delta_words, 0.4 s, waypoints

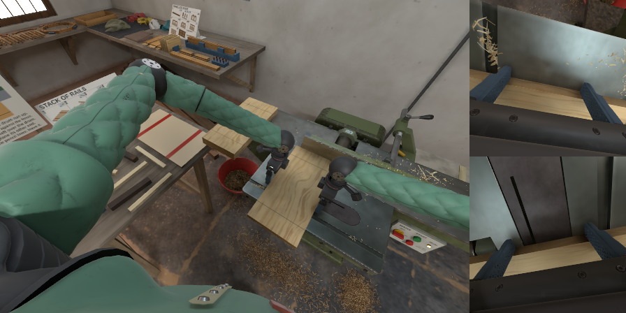R 366 731 392, 1 100 -1, -59 0 -81, 110. L 180 730 527, -1 100 0, 59 0 81, 110. Base. Head 16 49. Camera 1580, 0 76 65, 100 0 0

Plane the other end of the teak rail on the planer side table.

R left 35 up 2 away 26 tipaway 1 tipleft 1 close 1 L left 24 up 1 away 19 tipaway 0 open 1 B500500500 E499499
